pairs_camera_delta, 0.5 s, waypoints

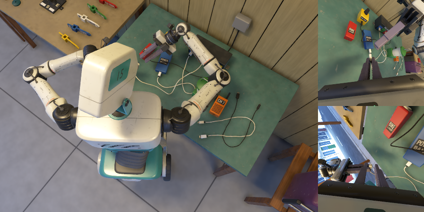R -77 -257 1319, -75 45 49, 66 48 58, 27. L -128 -211 1324, 75 15 64, 65 2 -76, 8. Base. Camera 2095, -3 -33 -94

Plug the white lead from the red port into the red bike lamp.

R: position x=-33 y=+20 z=+21 rotation rx=-0.4 ry=+0.0 rz=-0.5 | L: rotation rx=-0.1 ry=-0.1 rz=+0.0 grip=-8
